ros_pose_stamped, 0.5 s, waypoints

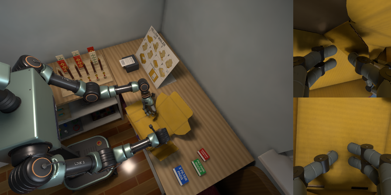R 584 -152 20, 0 29 -96, 94 33 10, 14, tips 0 -15 143, 12 16 146, -12 16 145. L 618 -2 50, 6 -53 -85, 47 -73 49, 16, tips 0 18 146, 12 -16 146, -12 -16 146. Base. Camera 381 -410 1082, 22 45 -86, 93 -37 4
right_pose: {position: {x: 0.5835, y: -0.1517, z: 0.0198}, orientation: {x: -0.566, y: -0.811, z: -0.121, w: 0.084}}
right_gripper: {position: 0.0140}
right_thumb: {thumb_x: 0.0000, thumb_y: -0.0148, thumb_z: 0.1431}
right_index: {index_x: 0.0115, index_y: 0.0160, index_z: 0.1459}
right_middle: {middle_x: -0.0115, middle_y: 0.0165, middle_z: 0.1447}
left_pose: {position: {x: 0.6180, y: -0.0024, z: 0.0496}, orientation: {x: 0.931, y: 0.242, z: -0.038, w: 0.272}}
left_gripper: {position: 0.0163}
left_thumb: {thumb_x: 0.0000, thumb_y: 0.0176, thumb_z: 0.1459}
left_index: {index_x: 0.0115, index_y: -0.0157, index_z: 0.1465}
left_middle: {middle_x: -0.0115, middle_y: -0.0158, middle_z: 0.1464}
base: {forward: 0.0000, left: 0.0000, turn_left: 0.000}

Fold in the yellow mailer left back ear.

right_pose: {position: {x: 0.5804, y: -0.1535, z: 0.0059}, orientation: {x: -0.568, y: -0.810, z: -0.117, w: 0.089}}
right_gripper: {position: 0.0198}
right_thumb: {thumb_x: 0.0000, thumb_y: -0.0187, thumb_z: 0.1449}
right_index: {index_x: 0.0115, index_y: 0.0180, index_z: 0.1459}
right_middle: {middle_x: -0.0115, middle_y: 0.0177, middle_z: 0.1465}
left_pose: {position: {x: 0.6324, y: -0.0176, z: 0.0363}, orientation: {x: 0.798, y: 0.538, z: -0.108, w: 0.250}}
left_gripper: {position: 0.0165}
left_thumb: {thumb_x: 0.0000, thumb_y: 0.0181, thumb_z: 0.1461}
left_index: {index_x: 0.0115, index_y: -0.0161, index_z: 0.1470}
left_middle: {middle_x: -0.0115, middle_y: -0.0164, middle_z: 0.1469}
